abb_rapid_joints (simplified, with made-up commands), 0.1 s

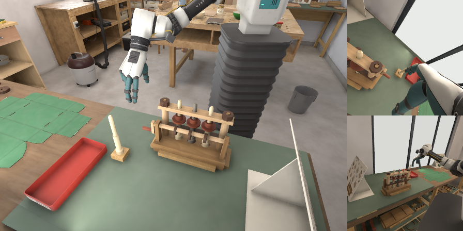R joints 17 55 92 42 -80 19, 465 -555 246, -12 -1 -99, 94 -33 -11, 96, tips 15 -12 123, 24 105 124, 6 106 125, -10 40 66, -22 39 59. Torso joints 447. Base. Camera 1037 -431 607, -76 0 -65, -1 100 1
MoveAbsJ [16.7,54.9,91.9,42.4,-79.8,18.9], v10, fine, tool0;
g_MoveTo 96.0;
Set_thumb [15.0,-12.3,123.0];
Set_index [24.0,105.4,124.4];
Set_middle [6.1,106.3,125.3];
Set_ring [-9.9,40.2,66.2];
Set_little [-21.7,38.7,59.3];
Set_torso [446.8];
Set_base [0.0,0.0,0.0];

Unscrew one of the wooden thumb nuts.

MoveAbsJ [22.1,46.0,94.1,28.4,-88.0,25.8], v600, fine, tool0;
Set_thumb [14.9,-12.0,123.1];
Set_index [23.6,105.5,124.3];
Set_middle [5.4,106.3,125.3];
Set_ring [-9.9,40.4,66.1];
Set_little [-21.5,39.0,59.8];
Set_base [-0.1,-0.1,0.0];
